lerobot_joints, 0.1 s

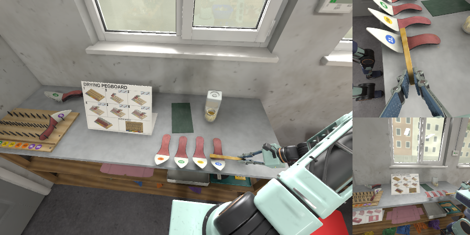R joints 52 55 2 109 44 49 -3, 369 -172 35, 20 60 -77, 97 -2 24, 13. Torso joints 404. Base. Head 6 49. Camera -2 144 757, 66 7 -75, 10 -99 0
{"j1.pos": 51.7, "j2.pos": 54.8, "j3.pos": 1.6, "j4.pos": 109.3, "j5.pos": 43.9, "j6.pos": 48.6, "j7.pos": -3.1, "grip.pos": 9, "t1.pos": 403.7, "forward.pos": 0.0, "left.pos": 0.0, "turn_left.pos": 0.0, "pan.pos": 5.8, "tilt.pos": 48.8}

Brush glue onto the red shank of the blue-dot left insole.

{"j1.pos": 52.3, "j2.pos": 55.6, "j3.pos": 0.7, "j4.pos": 107.0, "j5.pos": 42.9, "j6.pos": 50.2, "j7.pos": -2.7, "grip.pos": 6, "t1.pos": 403.7, "forward.pos": -0.1, "left.pos": 0.2, "turn_left.pos": 0.0, "pan.pos": 5.6, "tilt.pos": 48.7}
